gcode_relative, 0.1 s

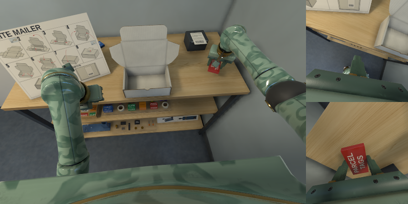R 623 -380 896, 27 -14 -95, 45 89 0, 55. L 413 196 960, 41 1 -91, 10 -99 3, 0. Base. Camera 117 -6 1408, 51 -4 -86, -8 -100 0

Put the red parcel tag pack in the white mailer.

T1 G91 G1 X-9.7 Y20.1 Z8.3 A-0.1 B0.1 C1.7 S52.4
